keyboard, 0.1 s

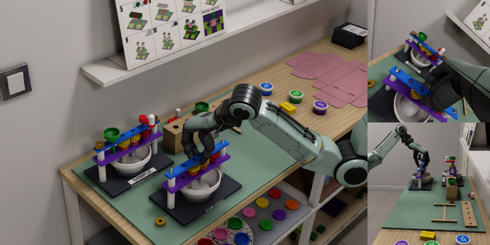R 62 846 1054, 0 100 1, -70 -1 71, 17, tips 20 37 149, 31 73 150, 8 73 150, -13 52 67. Base. Camera 1000, 1 57 82, 100 -3 0

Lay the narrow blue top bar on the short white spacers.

> x15 thumb -1 -4 1 index 0 2 1 middle 1 3 2
